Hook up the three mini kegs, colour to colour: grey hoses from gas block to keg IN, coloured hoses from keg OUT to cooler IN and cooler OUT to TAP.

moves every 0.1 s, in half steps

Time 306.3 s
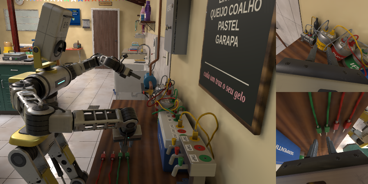C516 R488624456493584555401502485029e423571404 L502576589581548533538499408032e429555637

R510516502506504504500
R504506500
R502502499
hold
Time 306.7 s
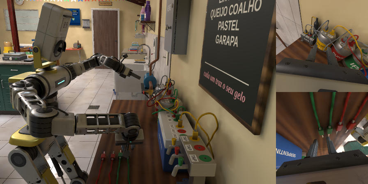C516 R489626456493582557401501487029e424573405 L502576589581548533538499408032e429555637

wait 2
R501504493
R504508485499500503506
R510516475
R512522470
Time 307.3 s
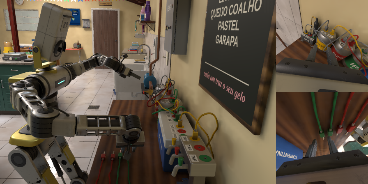C516 R490628453492582557401500487035e425573406 L502576589581548533538499408032e429555637

R508530476
R505534487
R502530495
R497520499e503500501
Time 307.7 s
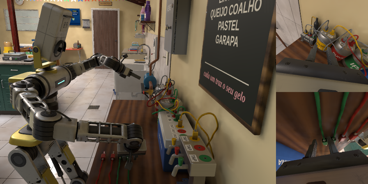C516 R492635449492582557401500487035e426576407 L502576589581548533538499408032e429555637

R486512498
R477502498
R481500498
R496498500
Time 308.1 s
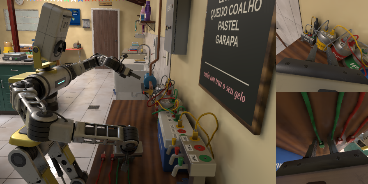C516 R488636449492582557401500487035e423576405 L502576589581548533538499408032e429556637

R511500504
R520500508
R512500516
R503500523
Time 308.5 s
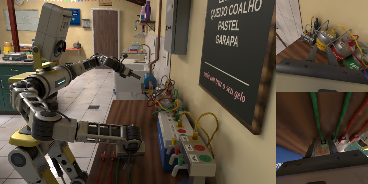C516 R491636451492582557401499487035e426576407 L502576589581548533538499408032e429556637

R497500526
R495500527
R497500517
hold
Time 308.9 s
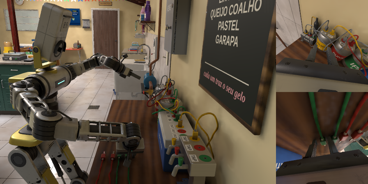C516 R490636456492582557401500487035e426576407 L502576589581548533538499408032e429556637

hold
R500500500500500500465
hold
hold
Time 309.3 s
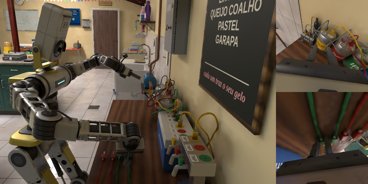C516 R490636456492582557401500487017e426576407 L502576589581548533538499408032e429556637

hold
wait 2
R498488501
R496474500497498499500
R493462499493494495500
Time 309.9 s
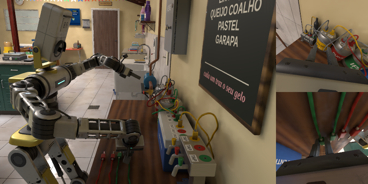C516 R489632456492583555401500486017e425575407 L502576589581548533538499408032e429556637

R494458496488492488500
R503458492481488485500
R515460490478484482500
R528462489477482480500
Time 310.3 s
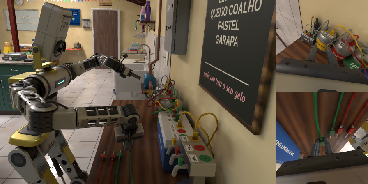C516 R491623454498591542404510475017e424569405 L502576589581548533538499408032e429556637

R534464488477482480500
R536464487477482480500
R538464486477482480500
R539462488477484480500
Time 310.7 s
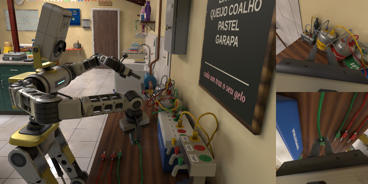C516 R499615451508596526411518459017e428563408 L502576589581548533538499408032e429556637

R539462488476484478500
R539464488476482478500e509472513
R537464489477482480500e510470515
R539460488477484480500
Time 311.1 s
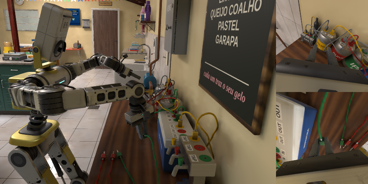C516 R508607449521597510420523444017e431557412 L502576589581548533538499408032e429556637

R539460488476484478500
R539460488476482478500
R539460488477482480500
R539460488477484480500
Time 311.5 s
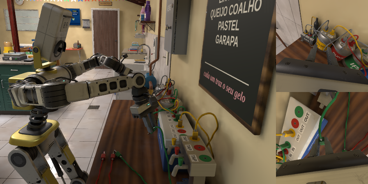C516 R516598446536593496433523430017e432552415 L502576589581548533538499408032e429556637

R539460488476484478500
R538460490476482478500
R538460490477482480500
R541464489477482480500
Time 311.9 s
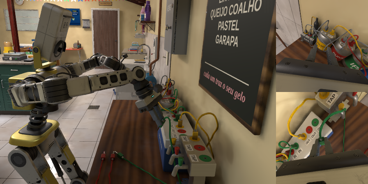C516 R525589444551585486446519418017e433549417 L502576589581548533538499408032e429556637

R541470489476482478500
R543478488476484478500
R545484487477484480500
R549492487477482480500
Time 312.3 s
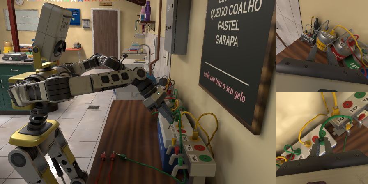C516 R535584441566572480460511409017e434548419 L502576589581548533538499408032e429556637

R549500487477482480500
R545504487480486481500
R538504490483488484500
R528504493488490488500
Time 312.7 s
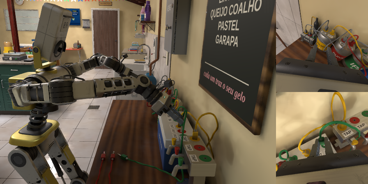C516 R544585438577560478471501404017e436551420 L502576589581548533538499408032e429556637

R515504495492494493500
R507500496
hold
hold
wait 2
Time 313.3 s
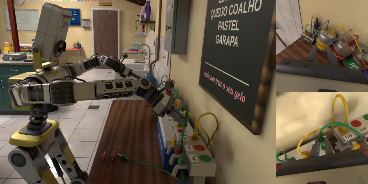C516 R546586438579558478473500404017e437552420 L502576589581548533538499408032e429556637

R498504501499500503500
R497508499500500504500
R499512498
R500516500
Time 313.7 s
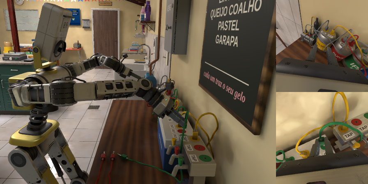C516 R546587438577559478473499404017e437553421 L502576589581548533538499408032e429556637

R500518500
R500516500
R505510497
R510512497
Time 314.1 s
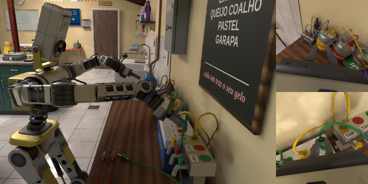C516 R546590437578559478473499404017e437554421 L502576589581548533538499408032e429556637

R506518499500500504500
R502522499502500504500
R499530498502500504500
R497540499501500506500
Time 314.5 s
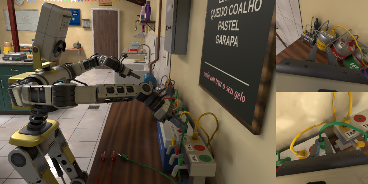C516 R546592437577560478473500404017e438555421 L502576589581548533538499408032e429556637

R497548499
R499556498501500511500
R501560497502500513500
R501568497503500514500
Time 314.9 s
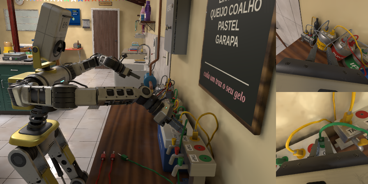C516 R546596438577560478473500404017e438557421 L501576589582547533538499408032e429556637

R500570496503500514500
R500572496501502515500
R498574496500502513500
R498570496500500509500
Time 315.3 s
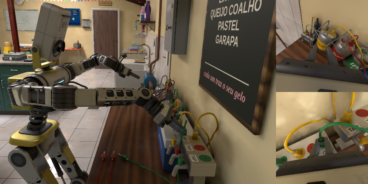C516 R546596438578559478472500404017e439557421 L501576590582547533538498408032e429556637

R499554498500500509500
R499532498499500507500e501500502
R500512500499498503500e497490499
R500494500498498496500e496492496
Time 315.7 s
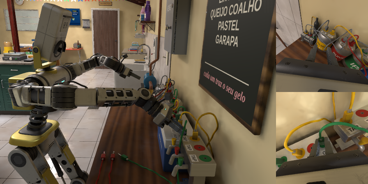C516 R546596438578558478473500404017e438556420 L502576589581548533538499408032e429556637

R500490500
hold
hold
R500488500
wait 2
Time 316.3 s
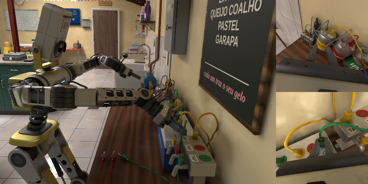C516 R546596438579558478473500404017e437556420 L502576589581548533538499408032e429556637

R498498501500500500500
hold
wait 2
R498498501500500500500
hold
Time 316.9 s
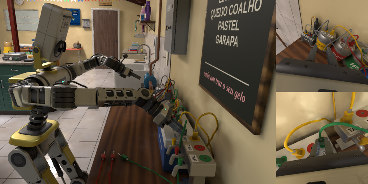C516 R546596438578558478473500404017e437556420 L502576589581548533538499408032e429556637

hold
hold
R498498501500500500521
hold
hold
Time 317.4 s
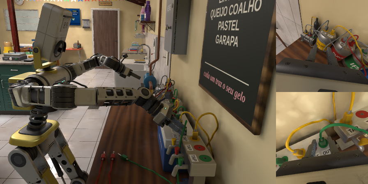C516 R546596438578558478473500404038e437556420 L502576589581548533538499408032e429556637

hold
R497504499
R488492504498500496500
R472482507
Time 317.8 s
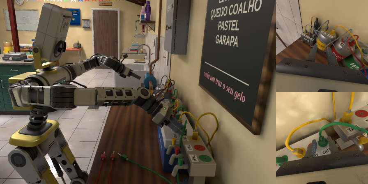C516 R545595438579557478473500404038e437555419 L502576589581548533538499408032e429556637

R451480513503504505500
R436486516510506515500
R433500518513508522500
R434516515517512530500
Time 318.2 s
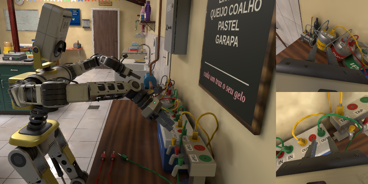C516 R532593441572566478469503405038e431551414 L502576589581548533538499408032e429556637

R433526513519512533500
R433530513519512533500
R433532513518512531500
R433530513518512531500
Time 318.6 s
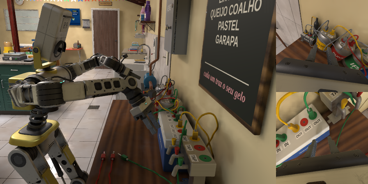C516 R517599444553583483459507409038e429551412 L502576589581548533538499408032e429556637

R431532514519512533500
R433530513518512531500
R433528513520512531500
R433528513520512531500e490506489
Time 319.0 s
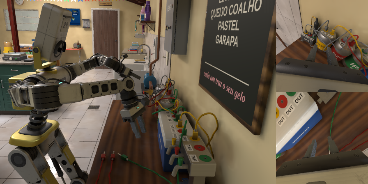C516 R502605447530595492449509414038e427553409 L502576589581548533538499408032e429556637

R435530512518512531500e491504491
R438530515518512531500
R449534514518512531500
R462540510518512531500
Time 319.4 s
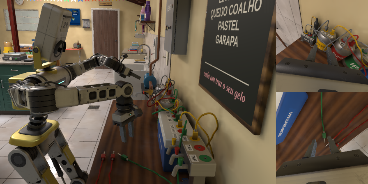C516 R488612450506600504440507421038e425555408 L502576589581548533538499408032e429556637

R478546509518512531500
R488548508518512531500
R501548506516510528500
R506544504513508522500
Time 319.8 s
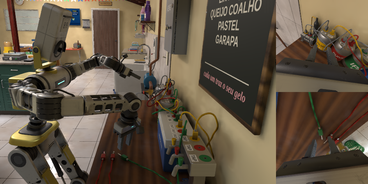C516 R486622452484597517432502427038e430562410 L502576589581548533538499408032e429556637

R506530504510506515500
R505516502506504508500
R503506501
R500502500
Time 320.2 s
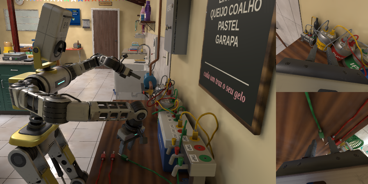C516 R487627452477594523429500429038e433565413 L502576589581548533538499408032e429556637

hold
hold
hold
R500510500
R500522500501500502500
